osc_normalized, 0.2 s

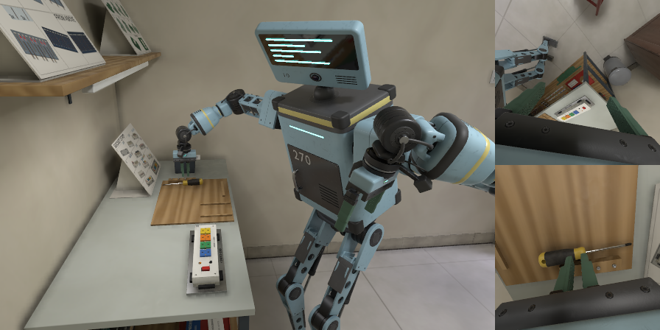R 319 -674 74, 0 0 -100, 94 -35 0, 14. L 341 401 362, 5 -25 -97, 98 18 0, 110. Base. Camera 881 819 715, -49 -79 -35, -85 52 2

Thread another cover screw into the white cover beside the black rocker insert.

[-0.052, -0.182, -0.005, 0.004, -0.001, 0.349, 0.75, 0.000, 0.000, 0.000, 0.000, 0.000, 0.000, -1.00, 0.000, 0.000, 0.000]
